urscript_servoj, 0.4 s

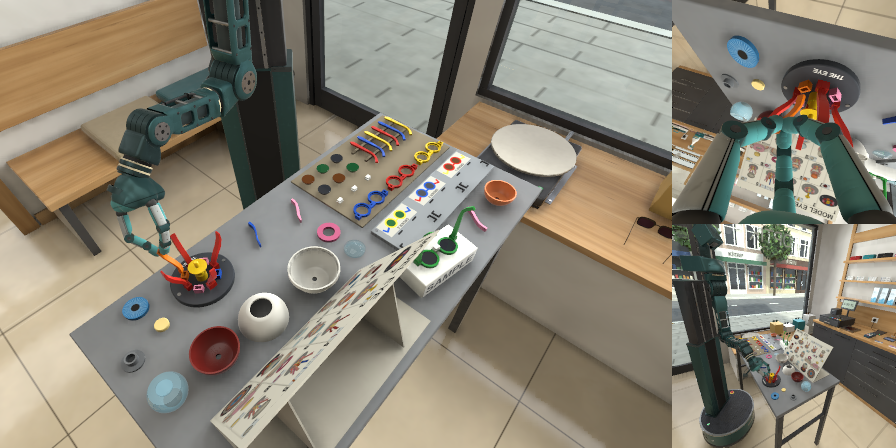R joints 32 0 103 4 -50 -132, 491 -158 109, 57 27 -78, -41 91 2, 0, tips 0 -9 151, 4 2 150, -8 5 152. Torso joints 826. Base. Camera 1014 160 759, -65 5 -75, 7 100 1
servoj([0.5552, -0.0064, 1.7901, 0.0617, -0.8675, -2.3072])
rq_move(255)
set_thumb([0.000, -0.009, 0.151])
set_index([0.004, 0.002, 0.150])
set_middle([-0.008, 0.005, 0.152])
set_torso([0.826])
set_base([0.000, 0.000, 0.0000])

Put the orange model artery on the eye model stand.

servoj([0.5532, -0.0093, 1.7364, 0.0618, -0.8105, -2.3082])
set_thumb([-0.001, -0.003, 0.148])
set_index([0.005, 0.002, 0.150])
set_middle([-0.001, -0.003, 0.147])
set_base([0.000, 0.000, -0.0001])
